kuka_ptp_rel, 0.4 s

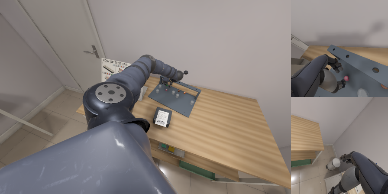R joints -53 82 101 121 96 -99 23, 352 -437 525, 0 0 -100, 100 0 0, 96, tips 15 -12 123, 21 106 124, 4 106 125, -13 107 122, -28 104 102. L joints 72 48 -111 52 -119 63 -63, 576 566 74, 6 -2 -100, 2 -100 2, 27, tips 15 -26 124, 24 -68 125, 6 -68 126, -10 -40 66, -21 -39 60. Torso joints 858. Base. Head 63 51. Camera 86 68 724, 29 56 -77, 89 -46 0

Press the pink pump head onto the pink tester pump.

L: PTP_REL {A1 -1.56, A2 -2.59, A3 -0.26, A4 -4.18, A5 0.70, A6 -0.29, A7 -3.44}
L: GRIP(26.8)
